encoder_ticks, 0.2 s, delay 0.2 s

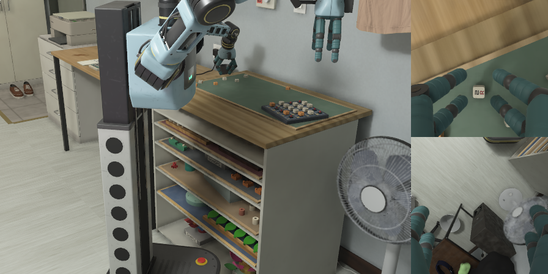R joints 145 31 -128 69 -47 104 118, 493 -240 397, 0 0 -100, 0 100 0, 112, tips 19 -66 131, 19 66 131, -19 66 131, -19 -66 131. L joints 93 109 -106 55 -101 68 -26, 130 836 56, -14 32 -94, 92 39 0, 28, tips 19 22 131, 19 -22 131, -19 -22 131, -19 22 131. Torso joints 644. Base. Camera 377 -1387 636, -14 91 -39, 99 15 1
3702,2399,596,2830,1515,3232,3385,112,19,-66,131,19,66,131,-19,66,131,-19,-66,131,3101,3284,840,2671,894,2826,1749,28,19,22,131,19,-22,131,-19,-22,131,-19,22,131,644,0,0,2048

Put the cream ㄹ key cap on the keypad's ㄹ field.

3702,2400,596,2831,1515,3233,3385,112,19,-66,131,19,66,131,-19,66,131,-19,-66,131,3110,3254,756,2619,949,2763,1736,29,19,22,131,19,-23,131,-19,-22,131,-19,22,131,644,0,0,2048
